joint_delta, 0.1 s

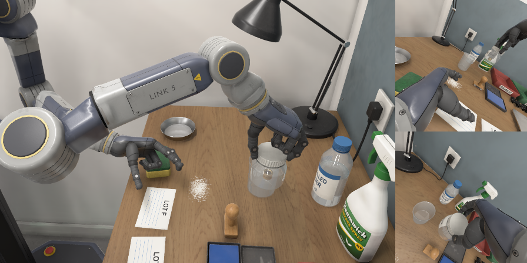R joints 13 80 -59 43 50 -69 18, 729 -125 212, -2 0 -100, 99 13 -2, 52, tips 14 14 124, 24 81 125, 6 80 126, -10 43 56, -22 41 51. L joints -2 0 -45 96 -54 -44 133, 486 -66 81, 58 -69 -42, -76 -65 0, 96, tips 15 9 124, 24 -102 125, 7 -102 125, -10 -41 66, -21 -40 59. Torso joints 686. Camera 613 -655 654, -5 80 -60, 100 6 0

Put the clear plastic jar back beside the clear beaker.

R429527500363469549529485t504538489i497479496m500482495r500501500l501499500 L499499500500499500501500t500500500i500500500m500500500r500501499l501500499
